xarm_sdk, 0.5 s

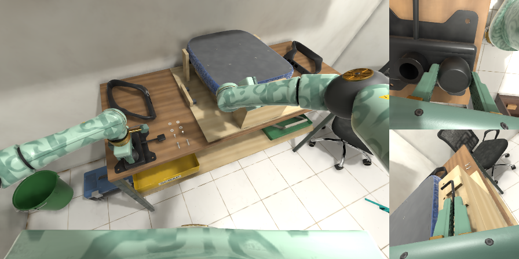R 598 -280 1023, 48 -82 -30, -81 -29 -52, 4. L 408 257 860, 1 4 -100, -97 -24 -2, 47. Base. Head 0 54. Camera 114 0 1447, 58 0 -81, 0 -100 0
right.set_servo_cartesian([597.9, -279.8, 1023.0, -120.3, -53.3, -124.3])
right.set_gripper_position(30)
left.set_servo_cartesian([407.8, 256.8, 860.4, -179.0, 2.1, -75.9])
left.set_gripper_position(365)
base.move(0.0, 0.0, 0.0)
head.move(0.1, 54.4)

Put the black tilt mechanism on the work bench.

right.set_servo_cartesian([597.7, -279.9, 1023.2, -120.3, -53.3, -124.3])
right.set_gripper_position(2)
left.set_servo_cartesian([406.9, 257.1, 862.9, -177.9, 2.1, -75.8])
left.set_gripper_position(290)
